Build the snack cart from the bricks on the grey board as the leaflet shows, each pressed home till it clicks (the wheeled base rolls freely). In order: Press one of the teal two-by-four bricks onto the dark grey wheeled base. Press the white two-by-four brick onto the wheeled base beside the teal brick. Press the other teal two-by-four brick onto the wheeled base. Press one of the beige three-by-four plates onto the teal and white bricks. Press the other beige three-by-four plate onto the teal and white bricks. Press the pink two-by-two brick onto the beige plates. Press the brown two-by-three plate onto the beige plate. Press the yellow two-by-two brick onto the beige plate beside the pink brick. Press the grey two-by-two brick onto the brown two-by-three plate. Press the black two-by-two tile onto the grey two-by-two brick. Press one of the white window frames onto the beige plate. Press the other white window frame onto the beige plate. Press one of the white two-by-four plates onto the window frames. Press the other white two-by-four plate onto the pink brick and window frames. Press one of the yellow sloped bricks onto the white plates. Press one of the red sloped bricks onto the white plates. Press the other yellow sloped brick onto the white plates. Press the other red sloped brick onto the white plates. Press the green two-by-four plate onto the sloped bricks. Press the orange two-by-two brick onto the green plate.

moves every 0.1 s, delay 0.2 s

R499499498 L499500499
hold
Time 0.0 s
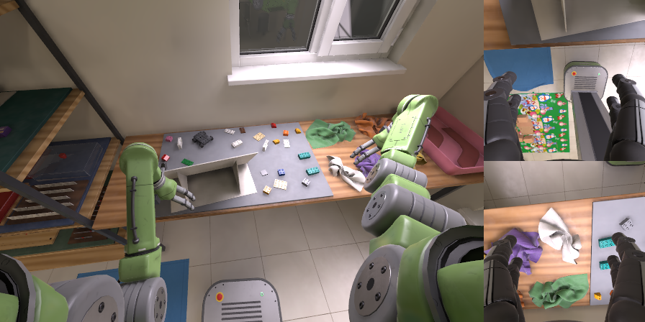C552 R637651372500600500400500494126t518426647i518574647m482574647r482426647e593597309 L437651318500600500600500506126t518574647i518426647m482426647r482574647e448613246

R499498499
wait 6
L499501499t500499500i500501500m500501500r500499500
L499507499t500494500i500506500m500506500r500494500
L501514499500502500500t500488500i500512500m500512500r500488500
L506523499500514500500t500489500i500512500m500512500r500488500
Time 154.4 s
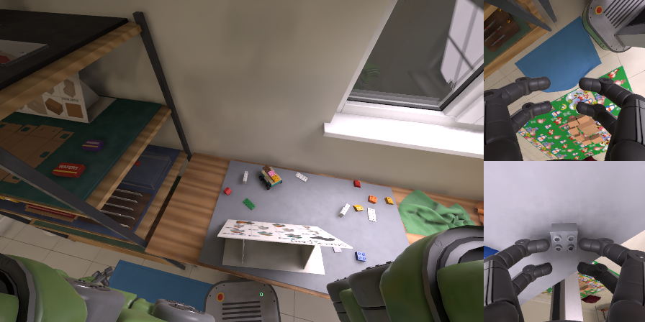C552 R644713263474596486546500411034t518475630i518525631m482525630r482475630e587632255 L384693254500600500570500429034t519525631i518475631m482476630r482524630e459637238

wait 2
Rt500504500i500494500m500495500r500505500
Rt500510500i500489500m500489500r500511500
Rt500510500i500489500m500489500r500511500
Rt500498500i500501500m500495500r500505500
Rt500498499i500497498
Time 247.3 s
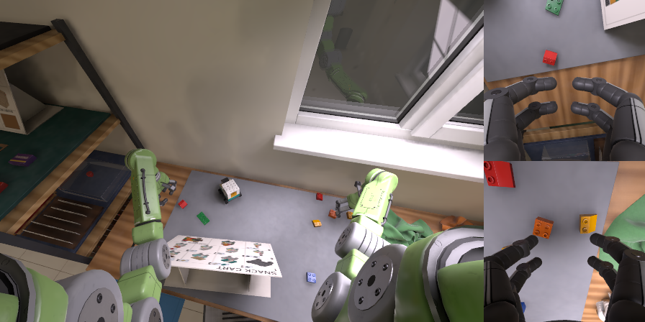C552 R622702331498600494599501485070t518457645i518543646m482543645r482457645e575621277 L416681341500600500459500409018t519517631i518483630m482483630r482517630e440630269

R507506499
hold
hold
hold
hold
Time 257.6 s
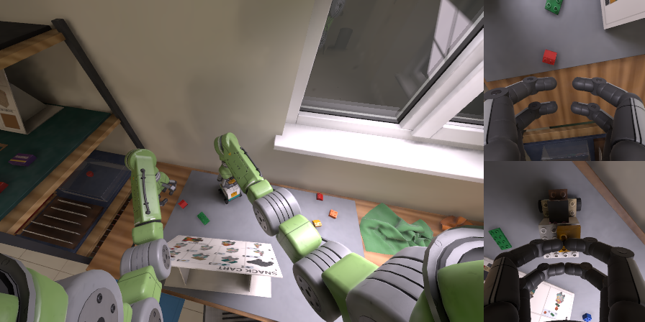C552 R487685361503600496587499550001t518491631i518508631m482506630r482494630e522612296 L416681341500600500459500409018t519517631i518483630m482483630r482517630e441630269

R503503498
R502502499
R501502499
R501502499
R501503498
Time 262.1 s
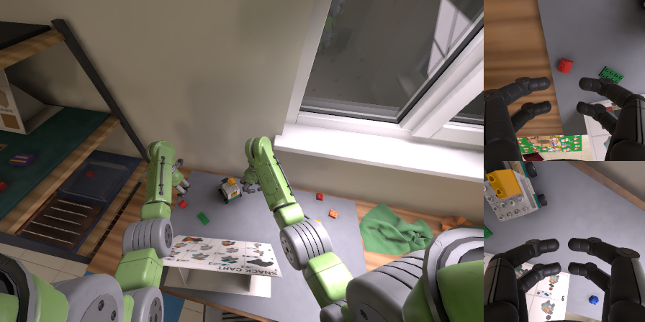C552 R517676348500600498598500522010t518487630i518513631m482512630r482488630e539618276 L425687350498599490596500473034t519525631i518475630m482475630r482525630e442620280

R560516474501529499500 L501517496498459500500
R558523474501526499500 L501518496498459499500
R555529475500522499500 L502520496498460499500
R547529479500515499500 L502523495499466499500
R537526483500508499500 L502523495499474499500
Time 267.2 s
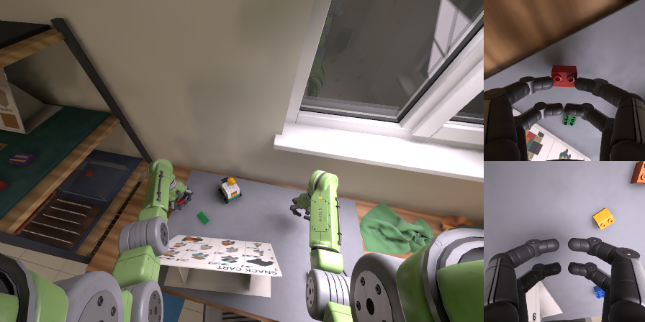C552 R566693328500600500590500457010t518487630i518513631m482512630r482487630e550628252 L428708345514598489563500578025t518519632i518479632m482491627r482508627e439622281

L502496500500502500500
L505488500500504500500
L510476502500510500500t501490495i499514493e505496499
L516464503500518500500
L519457505500527501500
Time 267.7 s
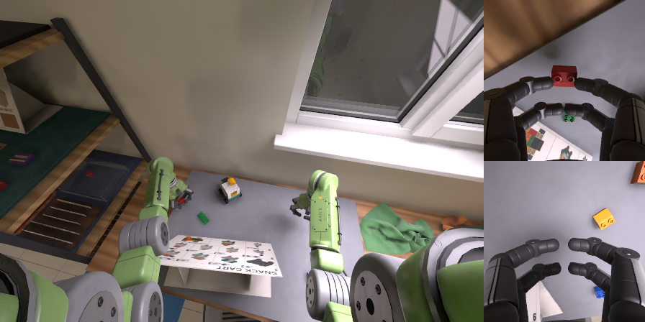C552 R566693328500600500590500457010t518487630i518513631m482512630r482487630e550628252 L429704346514598488566500575025t518519632i518479632m482492627r482508627e439621281

L520457505500535501500
L521460505500541500500
L521464505500543500500
L523468506500543500500
Re500499501 L526473506500543500500e514497505
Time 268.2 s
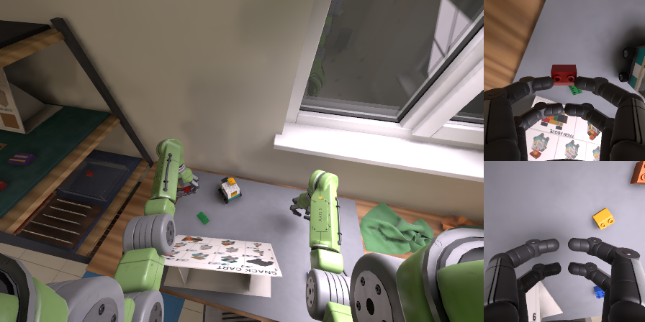C552 R566693328500600500590500457010t518487630i518513631m482512630r482487630e550628252 L439683348504599484597500525025t519519632i518479632m482492627r482508627e444616281

L531479507501543500500
R500500499 L535488508501542500500
L539497510501542500500
L543505511500542499500
L543511512500537499500
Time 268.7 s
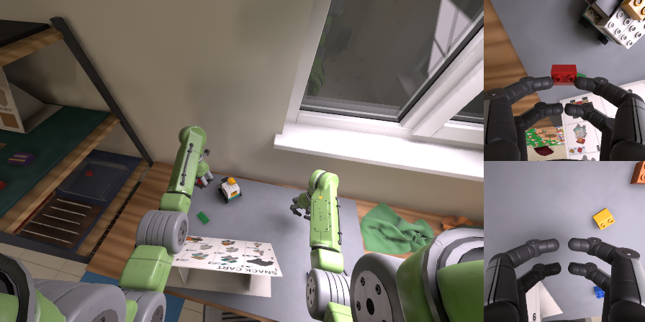C552 R566692328500600500590500457010t518487630i518513631m482512630r482487630e550627252 L457673354491599489582501443025t519519632i518479632m482492627r482508627e455614284

L541514511501526499500
L534513508501515499500
L522510505501506499500
L511506502
hold
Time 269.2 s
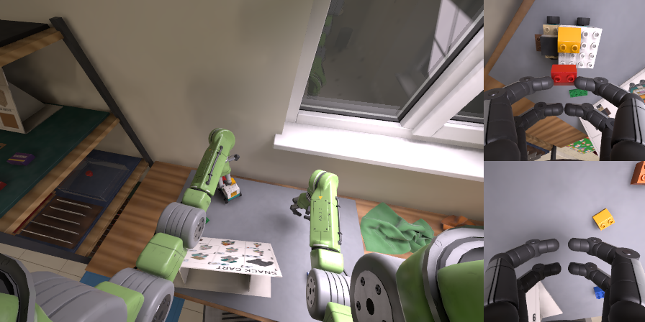C552 R566693328500600500590500457010t518487630i518513631m482512630r482487630e550627252 L474678359487599493552501414025t519519632i518479632m482492627r482508627e462616288

L500499499
hold
L500499499500500500500
hold
hold
hold
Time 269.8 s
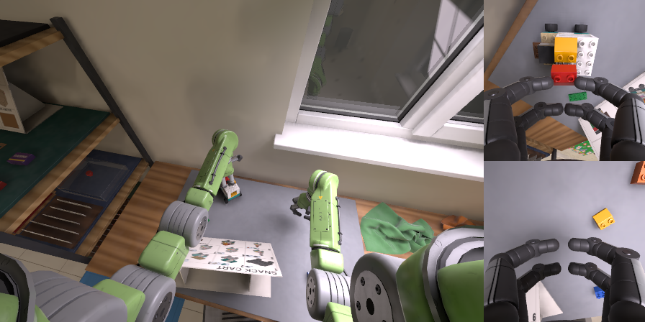C552 R566693328500600500590500457010t518487630i518513631m482512630r482487630e550627252 L477679360488599494552501414025t519519632i518479632m482492627r482508627e464616289

hold
L498499499
hold
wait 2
L499500498499502502500
L498500497497503504500
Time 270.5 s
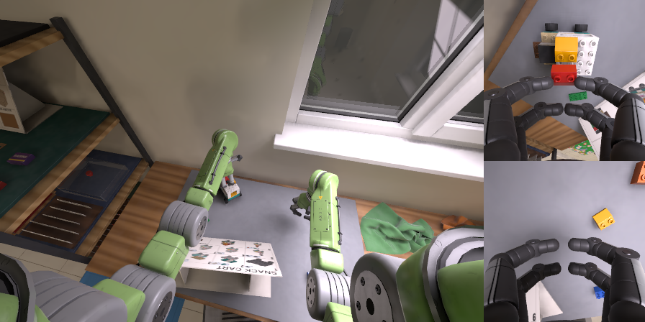C552 R566693328500600500590500457010t518487630i518513631m482512630r482487630e550627252 L476679360488599494552501414025t519519632i518479632m482492627r482508627e463616289

L499501497497503504500
L499503498
L499505499499501501500
L499508499
L499510498
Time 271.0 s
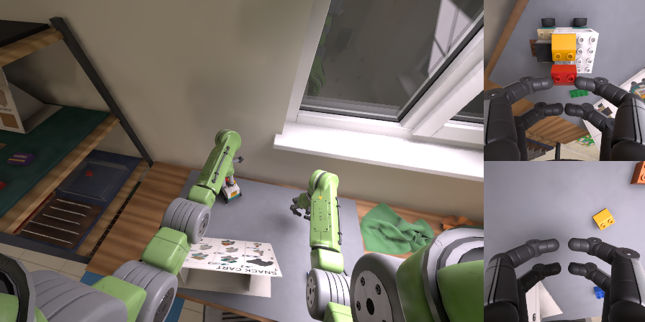C552 R566693328500600500590500457010t518487630i518513631m482512630r482487630e550627252 L476680359483598491548500413025t519519632i518479632m482492627r482508627e465615290

L499509498
L499505499
hold
hold
hold
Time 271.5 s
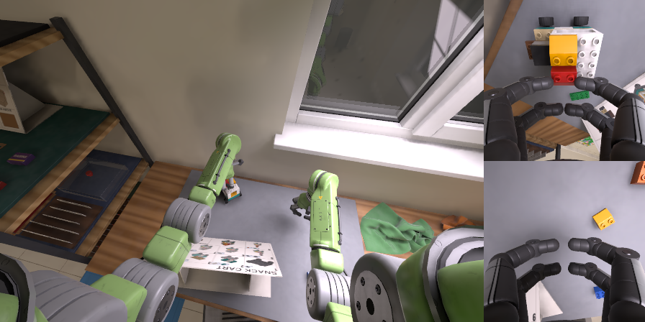C552 R566693328500600500590500457010t518487630i518513631m482512630r482487630e550627252 L476685359482598490548500412025t519519632i518479632m482492627r482508627e465616291

L501499499
L501500499500499499500
L501500499
L500500499
L501500499
L500501499
L500501499
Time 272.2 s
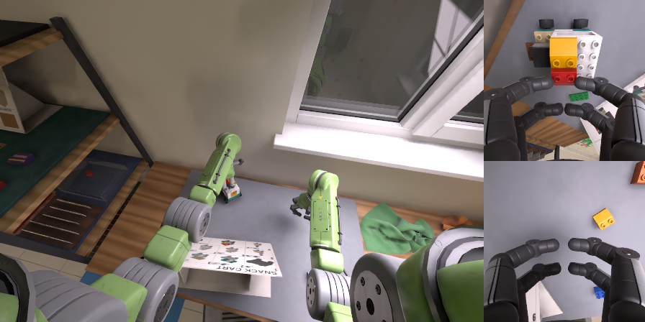C552 R566693328500600500590500457010t518487630i518513631m482512630r482487630e550627252 L476685359483598490549499413025t519519632i518479632m482492627r482508627e465616291

L500502499
L500502499
L499503498
L499505498
L499508497
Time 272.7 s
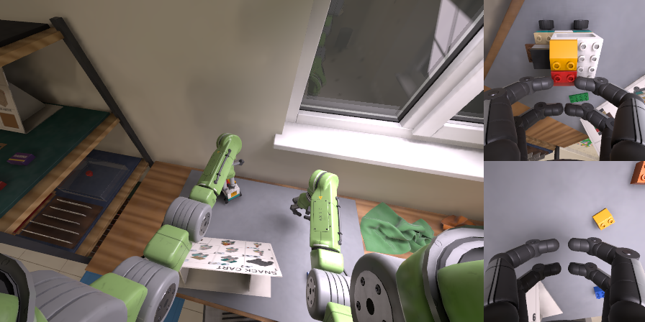C552 R566693328500600500590500457010t518487630i518513631m482512630r482487630e550627252 L477686359483598490549499413025t519519632i518479632m482492627r482508627e465616292

L499511497
L499511497
L499511496
L499510496
L499507497
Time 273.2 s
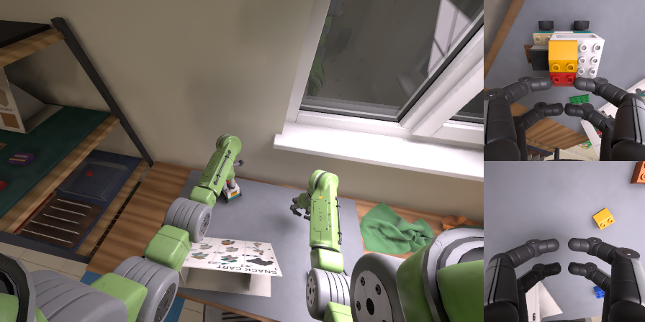C552 R566693328500600500590500457010t518487630i518513631m482512630r482487630e550627253 L477687360484598491549500413025t519519630i518477631m482492627r482508627e465617292

L499504498
L499501498
L500499498499500501500
L500499498
hold
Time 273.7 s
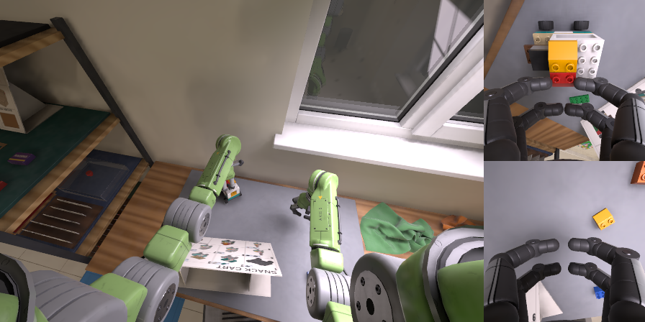C552 R566693328500600500590500457010t518487630i518513631m482512630r482487630e550627253 L476687360484598491549500413025t519518631i518477631m482492627r482508627e465616292

hold
hold
hold
hold
hold
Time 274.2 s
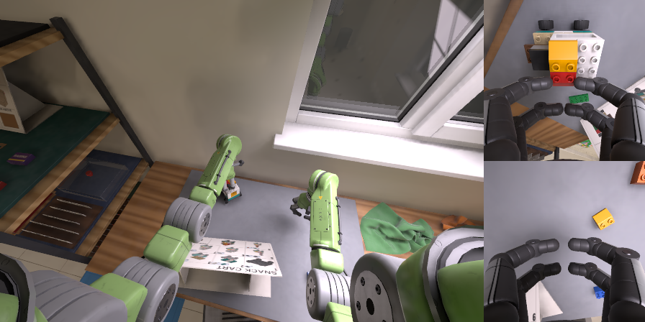C552 R566692328500600500590500457010t518487630i518513631m482512630r482487630e550627252 L477687359483598490549500413025t519519631i518478631m482492627r482508627e465616292

hold
hold
R504503498500506500500t500501500i500499500r500501500 Lt499494497i500510496
R509507497500514500500t500503499i500496498m500496498r500504498 Lt500499499i500502499
R515512495499524500500t500502500i500499500m500499500r500501500 Lt500501500i500499500m500499500r500501500
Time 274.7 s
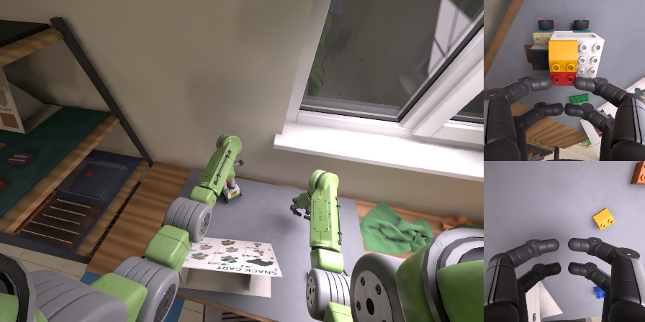C552 R566693328500600500590500457010t518487630i518513631m482512630r482487630e550627252 L477687359483598490549500413025t519519631i518478631m482492627r482508627e465616292

R520515494499533501500t500502499i500497499m500497499r500503499 Lt500502500i500498500m500498500r500502500
R521517494499539502500t500500501i500501501m500501501r500499501 Lt500503500i500497500m500497500r500503500
R521516494499541501500m500501501 Lt500503500i500497500m500497500r500503500
R521515494499538501500 Lt500506500i500493500m500489502r500511502
R519514494499533501500 Li500495500m500488503r500512503
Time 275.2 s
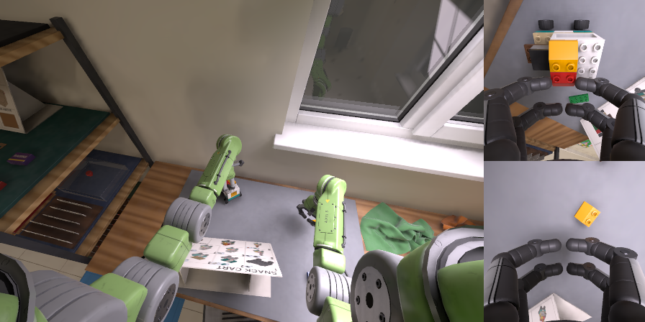C552 R574699326497600499561501420005t518489630i518510630m482510629r482490630e551630253 L477687359483598490549500413028t519520631i518476631m482490627r482510627e465616292

R515511495500524501500 L499498499t500503500i500498500m500489503r500511503
R510508496500515500500e502502501 L499497499i500502499r500507502e500503501
R505503498500507500500e501498502 L499494499t500499499i500504499m500496501
L499492499
L499488499i500502500
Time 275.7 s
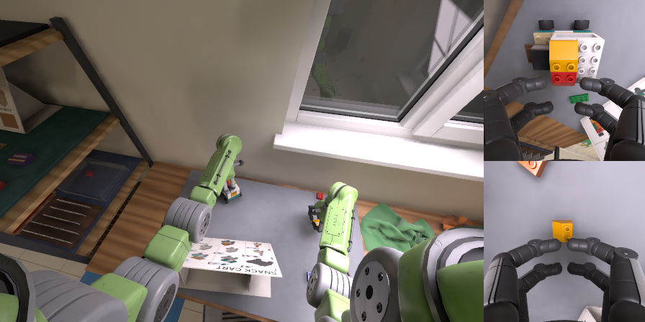C552 R583706323494600499513500401007t518489631i518511630m482511630r482489630e553633255 L476686359483598490549500413038t519526631i518472631m482477630r482523630e465616291

L498486498
L493480495
L485475489500501499500
L472471479501504498500
L460471470502508496500e478509464
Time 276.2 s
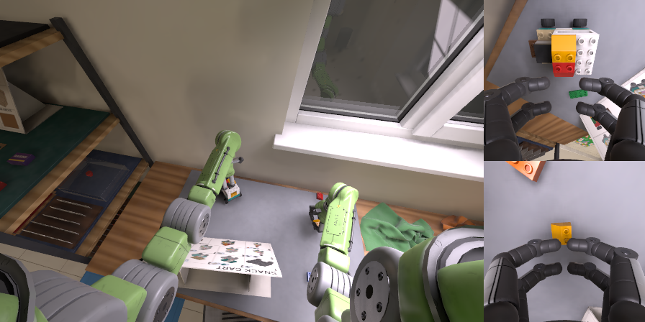C552 R584707323494600499511500401007t518489631i518511630m482511630r482489630e553633255 L475679358483598490549500413034t519525630i518475631m482475630r482524630e463615288

R498499498 L451478464502511495500e475514458
L447487461502512495500
L446496460501513494500
L446500460501513494500
L446504461500512494500
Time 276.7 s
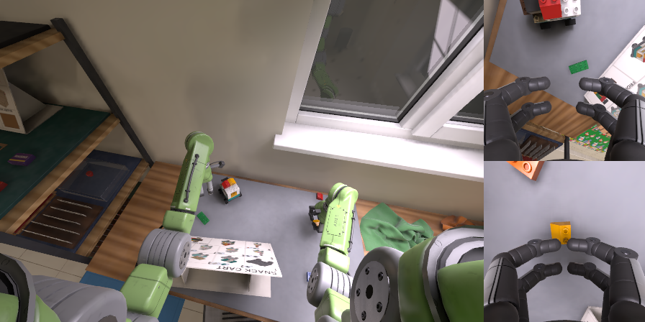C552 R584707323494600499511500401007t518489631i518511630m482511630r482489630e553633255 L456668344490599497536501407034t519525630i518475631m482475630r482524630e453621271

L448508463500511495500
Re500499500 L456513467500508497500e495514476
Re500498500 L466515473500504499500e498515483
L477514482499502500500
L487511490
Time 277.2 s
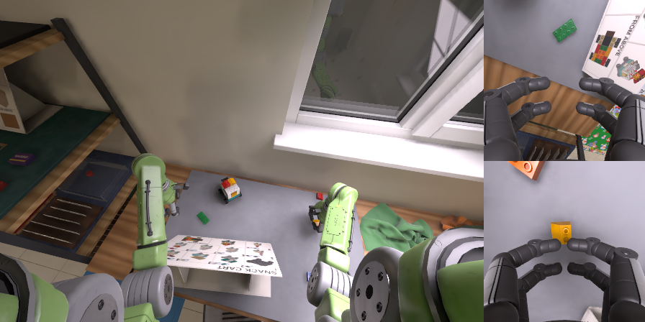C552 R584707324495600500511500401007t518489631i518511630m482511630r482489630e553632256 L430671325500600500516500401034t519525630i518475631m482475630r482524630e447626252

L494506496
hold
hold
hold
R500505497
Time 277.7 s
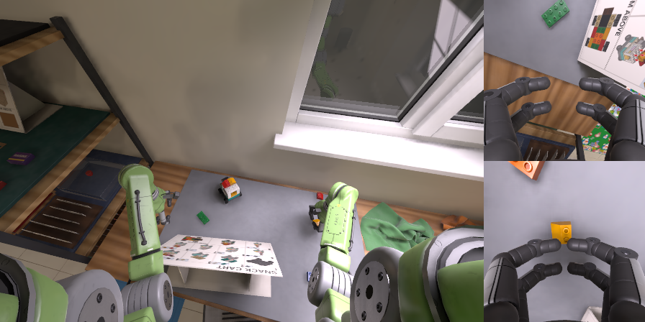C552 R584706324495600499511500401007t518489631i518511630m482511630r482489630e554631256 L423675320500600499515499401034t519525630i518475631m482475630r482524630e447629249

R500511496500499499500
R500513496500498499500
R500511498
R500507499
R500504499501500500500
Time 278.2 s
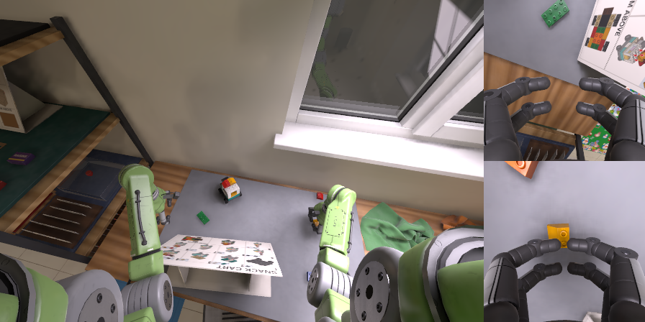C552 R584710323495600499513500401007t518489631i518511630m482511630r482489630e553633255 L423675320500600499515499401034t519525630i518475631m482475630r482524630e447629249

hold
hold
R500500499t500503500i500497500m500498500r500502500
Rt500505500i500495500m500495500r500505500
R500500499
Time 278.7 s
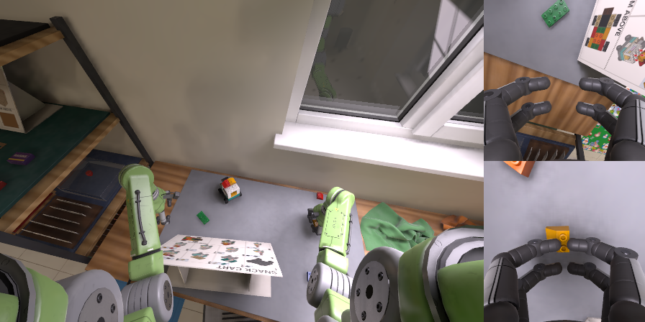C552 R584712323495600500513500401006t518489631i518511630m482511630r482489630e553633255 L423675320500600499515499401034t519525630i518475631m482475630r482524630e447629249

Rt500499500i500495500m500495500r500505500 L500499499
Rt500501499i500497498m500499499r500501499
Rt500504497i500494496m500496497r500504497
Rt500507496i500491494m500492494r500508494
Rt500508495i500490493m500491494r500509494
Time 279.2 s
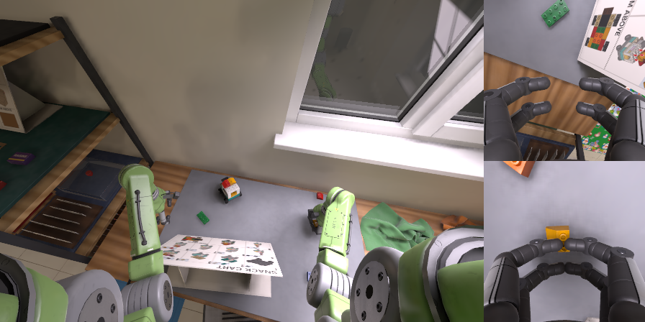C552 R584712323496600500513501401001t518491631i518508631m482507630r482493630e553633255 L423675320500600499515499401034t519525630i518475631m482475630r482524630e447629249

hold
Rt500507496
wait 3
R499499499
R499497499
R500492499
R500488500
R500487499
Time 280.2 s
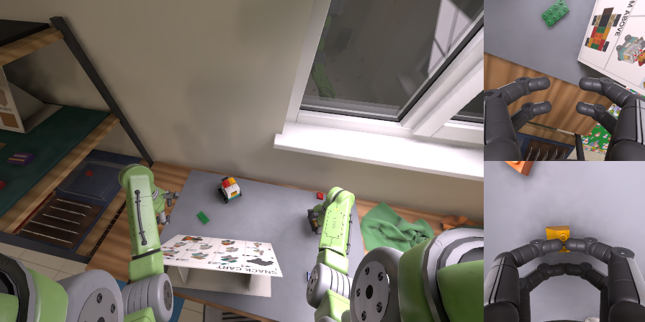C552 R584712322495600500513500401001t518491631i518508631m482506629r482494629e553633255 L423675320500600499515499401034t519525630i518475631m482475630r482524630e447629249

R500488499
R500491499
R500496499
hold
hold
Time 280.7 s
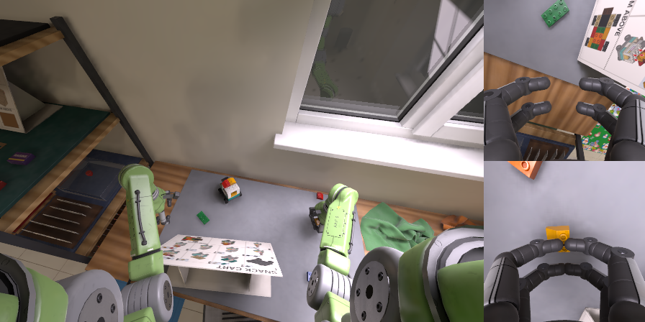C552 R584706322495600500513501401001t518491631i518508631m482506629r482494629e553632254 L423675320500600499515499401034t519525630i518475631m482475630r482524630e447629249

R494494501
R487486504500499500500
R476474507500493500500
R465464510500486500500
R456458513500475500500
R452457514499465501500
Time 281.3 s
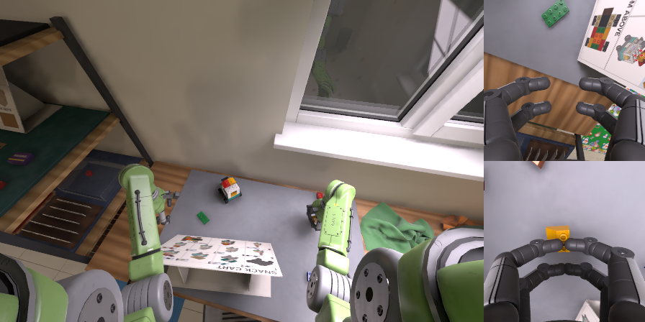C552 R576698325496600500519501402001t518491631i518508631m482506629r482494629e551629253 L423675320500600499515499401034t519525630i518475631m482475630r482524630e447629249

R449461515499459501500
R448468516500457501500
R447477517500456500500
R446485517500456500500
R444492516500456501500
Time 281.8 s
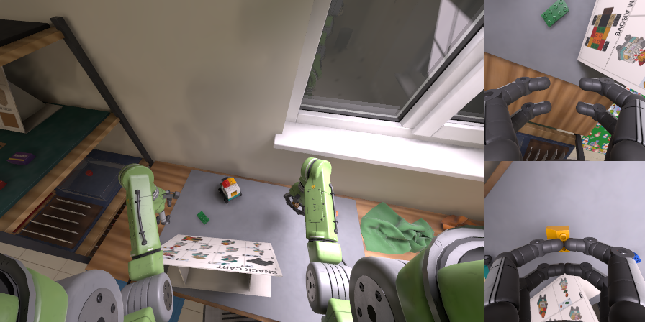C552 R554680332497600497571500429001t518491631i518508631m482506629r482494629e549622257 L423675320500600499515499401034t519525630i518475631m482475630r482524630e447629249

R443497517500456501500
R440500518500456501500
R438502518500457501500
R437503519500460501500
R437504519501465501500
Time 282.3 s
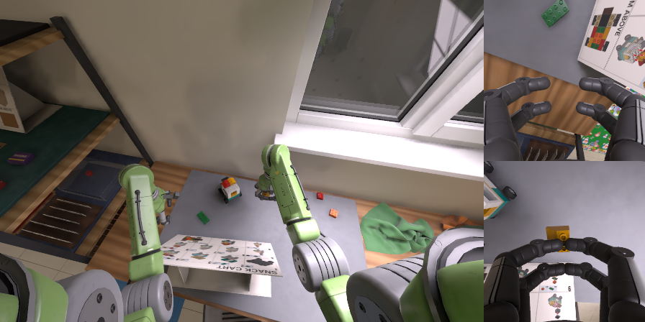C552 R524677341501600495600499501001t518491631i518508631m482506629r482494629e543618269 L423675320500600499515499401034t519525630i518475631m482475630r482524630e447629249

R443504517501477501500
R453504514501489501500
R468502510
R481501506
R492501502
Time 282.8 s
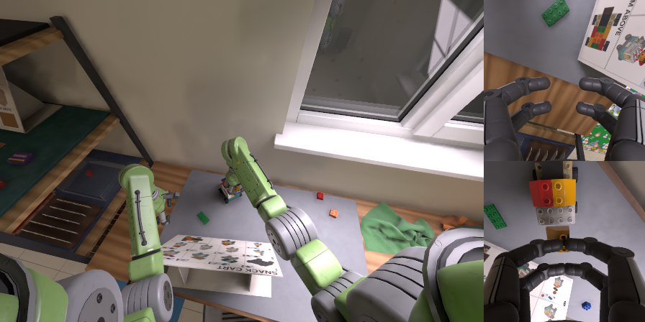C552 R494679350504600496587499550001t518491631i518508631m482506629r482494629e528614284 L423675320500600499515499401034t519525630i518475631m482475630r482524630e447629249

R499500500
hold
hold
hold
hold
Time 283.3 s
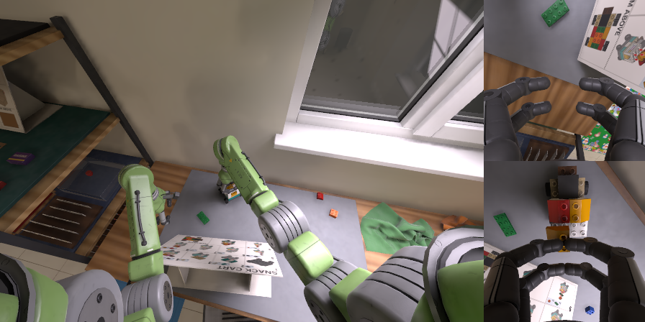C552 R488679352503600497586499550001t518491631i518508631m482506629r482494629e525613287 L423675320500600499515499401034t519525630i518475631m482475630r482524630e447629249

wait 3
R503501499500501500500
R503503498
R503506498499501500500
R501508498
R501509499
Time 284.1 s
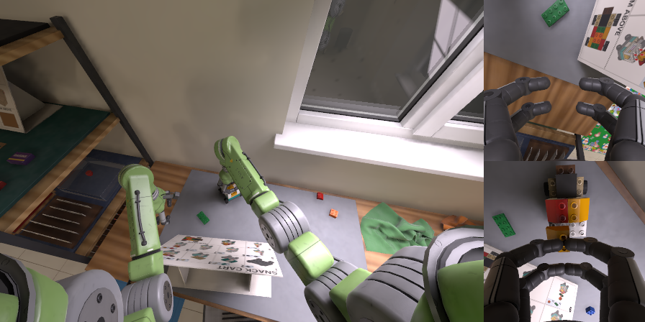C552 R489680352503600496587499550001t518491631i518508631m482506629r482494629e526613287 L423675320500600499515499401034t519525630i518475631m482475630r482524630e447629249

R501509499
hold
R501501499
hold
hold
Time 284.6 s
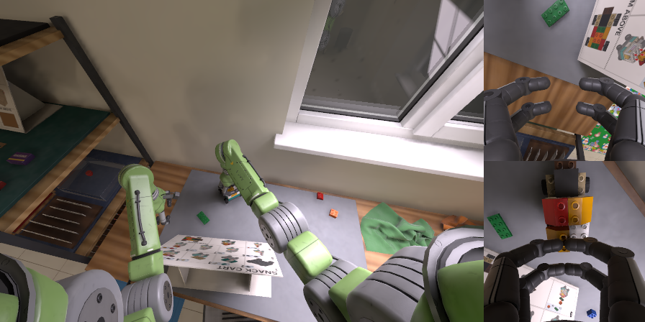C552 R489684351503600495587500549001t518491631i518508631m482506629r482494629e525615287 L423675320500600499515499401034t519525630i518475631m482475630r482524630e447629249

R500500499501501500500
R499500500
R499500500501500501500
hold
R501500500
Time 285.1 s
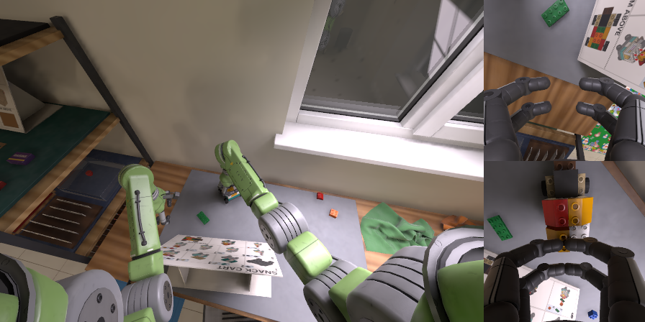C552 R489685352503600496588499548001t518491631i518508631m482506629r482494629e525615287 L423675320500600499515499401034t519525630i518475631m482475630r482524630e447629249

R501501500
R501502499
R500502499
R500502499
R501503499
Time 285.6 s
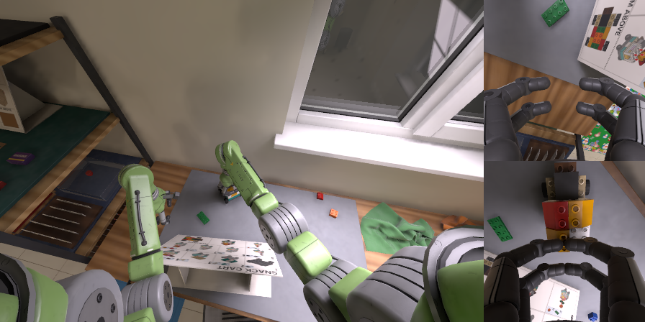C552 R489686352502600497587500549001t518491631i518508631m482506629r482494629e525615287 L423675320500600499515499401034t519525630i518475631m482475630r482524630e447629249

R502505498499500499500
R502508497498500498500
R502511497
R502513496498500499500
R503515495
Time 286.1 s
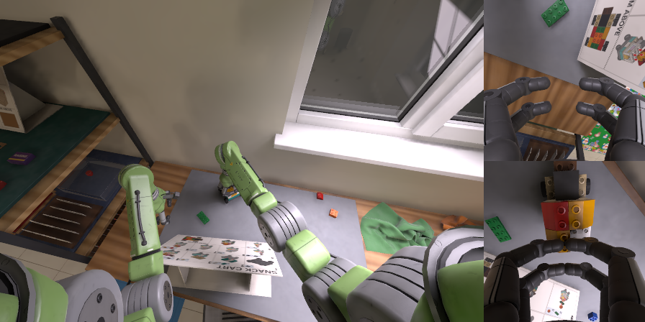C552 R488687353503600496587499549001t518492629i518509630m482506629r482494629e525615288 L423675320500600500515500401034t519525630i518475631m482475630r482524630e447629249

R504517495
R504517495
hold
R504512496
R504507497
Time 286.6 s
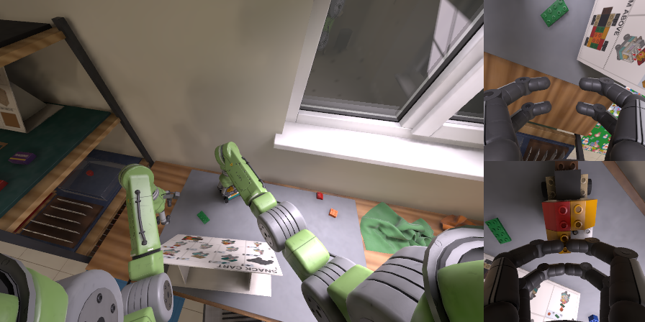C552 R488688353502600497587499549002t518492628i518510628m482506629r482494629e525616289 L423675321500600500515500401034t519525630i518475631m482475630r482524630e447629250

R503502498498500499500
R502499498500501500500
R502499498
hold
L501499498501500500500
